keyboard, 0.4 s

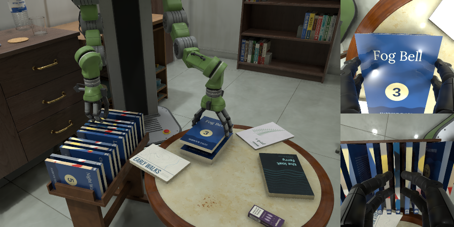R -316 569 1006, 0 100 0, 30 0 95, 15, tips 18 -16 147, 18 15 146, -18 15 147, -18 -16 147. L 150 617 979, -1 100 1, 84 1 -54, 126, tips 19 75 145, 18 -74 146, -18 -74 146, -18 75 145. Base. Camera 1150, -2 49 87, 100 4 0

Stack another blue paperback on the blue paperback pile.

R> a1 f2 L> d2 f2 x8
